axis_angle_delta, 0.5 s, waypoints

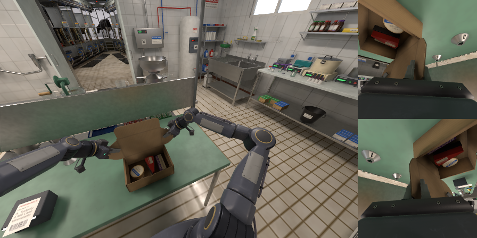R 562 -186 1024, 38 54 -75, -82 58 0, 14. L 566 93 1025, 37 -56 -74, 83 56 -1, 14. Base. Camera 52 -38 1544, 72 -34 -61, -42 -91 0

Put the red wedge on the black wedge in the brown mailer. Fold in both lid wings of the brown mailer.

right position: -0.9 1.5 0.1; rotation: -0.13 0.19 -0.97 37.9; gripper: 1.1
left position: -0.8 -1.5 0.1; rotation: 0.15 0.19 0.97 37.7; gripper: 1.2
base: 0.0 0.0 0.0
